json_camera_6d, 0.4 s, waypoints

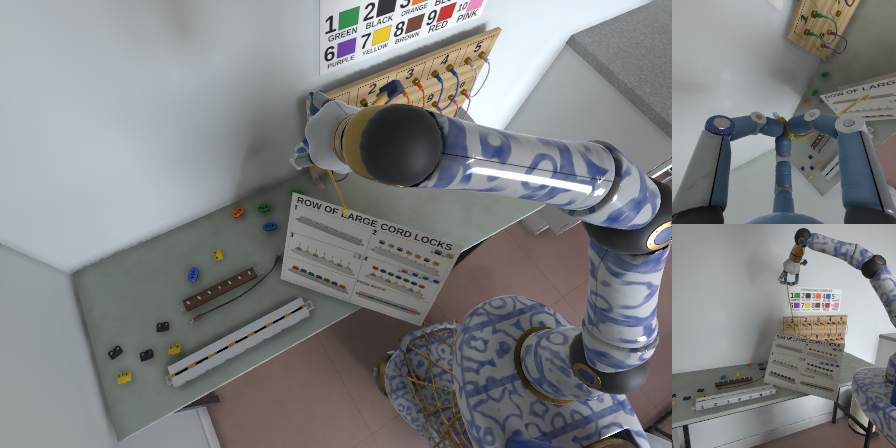R -32 -138 548, -36 -27 89, 19 92 35, 7, tips 0 -10 131, 12 6 132, -10 5 132. Base. Camera 1016, 4 -41 -91
{"arm": {"position": [-0.032, -0.138, 0.548], "rotation": [0.914, -0.293, 0.280, 0.187, 0.918, 0.350], "gripper": 0.007, "thumb": [0.000, -0.010, 0.131], "index": [0.012, 0.006, 0.132], "middle": [-0.010, 0.005, 0.132]}, "base": [0.000, 0.000, 0.000]}

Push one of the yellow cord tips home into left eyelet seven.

{"arm": {"position": [-0.032, -0.138, 0.548], "rotation": [0.915, -0.291, 0.279, 0.186, 0.918, 0.349], "gripper": 0.000, "thumb": [0.000, -0.010, 0.131], "index": [0.001, 0.004, 0.124], "middle": [0.000, 0.004, 0.125]}, "base": [0.075, -0.084, -0.001]}
